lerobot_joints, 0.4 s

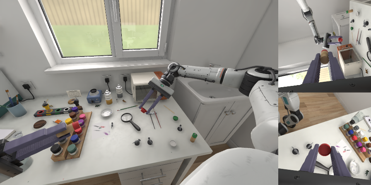R joints 94 73 -102 85 -41 76 -117, 454 -302 203, 0 73 -68, 87 33 36, 35. L joints 86 58 -105 107 12 42 150, 430 26 312, 0 -100 0, 8 0 -100, 22. Torso joints 332. Base. Head -35 34. Camera 143 -51 580, 68 -47 -56, -57 -82 0
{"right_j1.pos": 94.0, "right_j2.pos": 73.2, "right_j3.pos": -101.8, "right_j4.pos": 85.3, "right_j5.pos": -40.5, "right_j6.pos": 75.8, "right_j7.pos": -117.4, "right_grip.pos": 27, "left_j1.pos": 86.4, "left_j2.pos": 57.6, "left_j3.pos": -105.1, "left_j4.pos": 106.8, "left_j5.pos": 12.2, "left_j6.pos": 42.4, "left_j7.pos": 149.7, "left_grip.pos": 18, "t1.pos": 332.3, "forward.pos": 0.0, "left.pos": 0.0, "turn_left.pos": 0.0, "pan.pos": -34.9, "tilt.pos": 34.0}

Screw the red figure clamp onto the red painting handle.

{"right_j1.pos": 83.4, "right_j2.pos": 72.9, "right_j3.pos": -94.2, "right_j4.pos": 95.2, "right_j5.pos": -19.6, "right_j6.pos": 65.1, "right_j7.pos": -133.9, "right_grip.pos": 0, "left_j1.pos": 86.4, "left_j2.pos": 57.6, "left_j3.pos": -105.1, "left_j4.pos": 106.7, "left_j5.pos": 12.2, "left_j6.pos": 42.4, "left_j7.pos": 149.7, "left_grip.pos": 0, "t1.pos": 332.4, "forward.pos": 0.1, "left.pos": 0.0, "turn_left.pos": 0.0, "pan.pos": -34.9, "tilt.pos": 34.0}
